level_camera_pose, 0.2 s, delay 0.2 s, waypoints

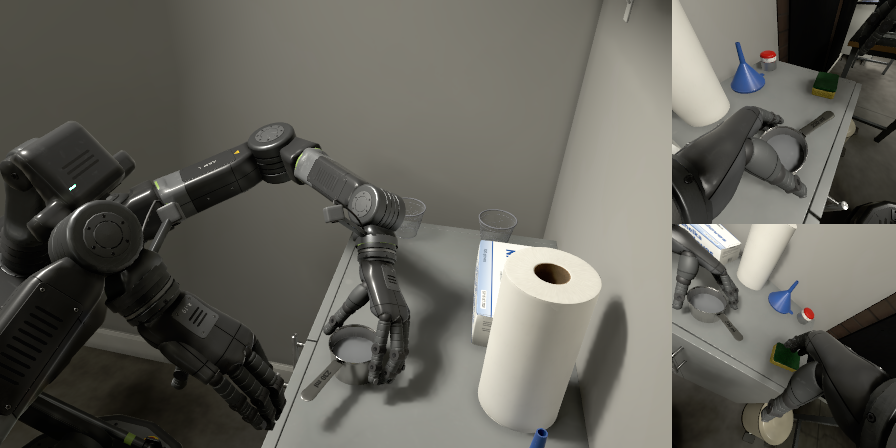R -123 480 403, 0 100 0, 97 0 -25, 96, tips 15 -12 123, 21 106 124, 4 106 125, -13 107 122, -28 104 102. L 24 586 565, -47 82 -33, -58 0 81, 96, tips 15 12 123, 21 -106 124, 4 -106 125, -13 -107 122, -28 -104 102. Camera 1427, 0 54 84, 100 0 0
R469620351500600500597500475096t500500500i500500500m500500500r500500500l500500500 L506647391453582467442500581096t500500500i500500500m500500500r500500500l500500500

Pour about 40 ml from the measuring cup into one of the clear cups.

L506647391453582467442500581067t500484501i500516501m500516500r500519500l500511506
